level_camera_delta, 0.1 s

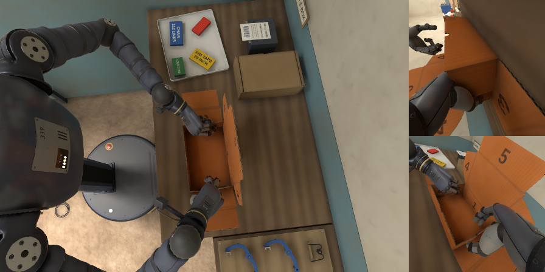R -5 775 8, -13 97 19, 70 -4 71, 48, tips 15 14 124, 24 77 126, 7 77 126, -10 41 63, -22 39 58. L 33 864 243, 85 51 12, -14 1 99, 0, tips 15 -38 124, 24 -51 126, 6 -53 126, -10 -43 56, -22 -41 51. Base. Camera 902, 0 97 23, 100 0 0

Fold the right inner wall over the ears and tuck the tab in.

R510496477505482493499t500502501i500500500m500500500r500500501l501500502 L500509502501500499500t503488497i498506498m500502499r500500500l500500500 B500500500
